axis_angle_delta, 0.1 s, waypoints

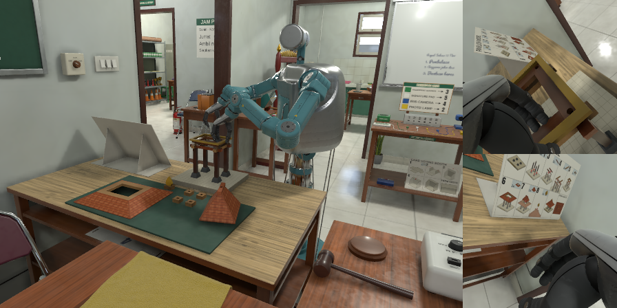R 481 -262 203, 0 0 -100, 100 0 0, 29, tips 15 25 124, 21 69 125, 4 69 125. L 450 156 218, -5 2 -100, -82 56 5, 26, tips 15 -26 124, 21 -67 125, 4 -67 125. Base. Camera 568 1569 592, -11 -95 -30, -99 11 2

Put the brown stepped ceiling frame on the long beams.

right position: 0.0 0.0 -0.1; rotation: 0.08 0.71 0.70 0.3; gripper: 2.9; thumb: 0.0 -0.1 0.0; index: 0.0 0.0 0.0; middle: 0.0 -0.1 0.0
left position: 0.0 0.0 -1.0; rotation: 0.44 0.79 0.43 0.8; gripper: 1.2; thumb: 0.2 -2.2 -0.7; index: 0.0 1.5 -0.5; middle: 0.0 0.9 -0.3
base: 0.0 0.0 0.0
